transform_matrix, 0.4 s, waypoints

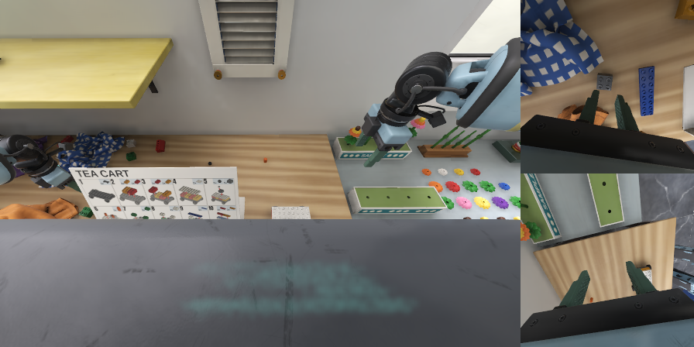R 438 -298 240, -1 1 -100, -100 0 1, 66. L 416 651 67, -1 -1 -100, -50 -86 1, 30. Base. Head 0 57. Camera 118 0 622, 54 0 -84, 0 -100 0
right matrix: 0.005 -1.000 -0.007 0.438 -1.000 -0.005 0.005 -0.298 -0.005 0.007 -1.000 0.240; gripper: 0.066
left matrix: 0.863 -0.504 -0.006 0.416 -0.504 -0.863 -0.006 0.651 -0.002 0.008 -1.000 0.067; gripper: 0.030
base: 0.000 0.000 0.000
head: 0.001 0.995

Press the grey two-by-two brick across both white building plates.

right matrix: 0.004 -1.000 -0.009 0.439 -1.000 -0.004 0.003 -0.299 -0.003 0.009 -1.000 0.242
left matrix: 0.921 -0.389 -0.001 0.429 -0.389 -0.921 0.004 0.657 -0.002 -0.003 -1.000 0.046
head: 0.002 0.992
